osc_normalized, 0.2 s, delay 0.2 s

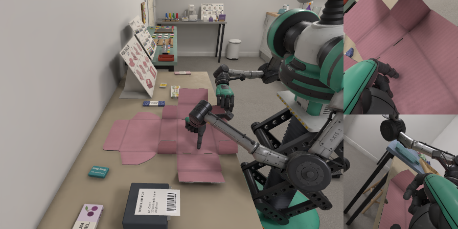R 294 -74 65, 0 45 -90, 1 90 45, 28, tips 18 17 107, 16 77 108, 6 43 74, -10 41 66, -21 39 60. L 435 36 14, 1 -1 -100, 0 100 -1, 66, tips 15 9 124, 15 -101 125, 6 -44 74, -10 -40 66, -21 -39 59. Base. Camera 529 701 560, 2 -84 -55, -100 -2 0

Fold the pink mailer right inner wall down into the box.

[0.170, 0.003, 0.057, 0.000, 0.000, 0.000, 0.41, -0.013, 0.002, 0.000, 0.000, 0.000, 0.000, 0.000, 0.000, 0.000, 0.000, 0.000, 0.000, 0.000, 0.000, 0.000, 0.000, 0.000, 0.000, 0.000, 0.000, 0.000, -0.05, 0.000, 0.000, 0.000, 0.000, 0.000, 0.000, 0.000, 0.000, 0.000, 0.000, 0.000, 0.000, 0.000, 0.000, 0.000, 0.000, 0.000, 0.000]
